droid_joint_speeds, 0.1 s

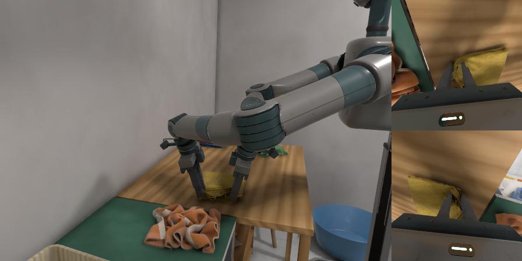R joints 71 -23 -102 71 -116 97 94, 478 232 791, 22 -24 -95, -4 97 -25, 28. L joints 68 43 -83 85 -87 80 -136, 595 246 791, -21 -24 -95, 9 -97 22, 28. Torso joints 713. Base. Camera 335 1186 1254, 28 -93 -24, -96 -29 1

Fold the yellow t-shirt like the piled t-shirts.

[0.05, 0.05, 0.09, 0.10, 0.05, 0.01, 0.01, 0.78, 0.05, 0.06, 0.02, 0.07, 0.04, 0.06, 0.02, 0.78, 0.001, 0.000, 0.000, 0.00]
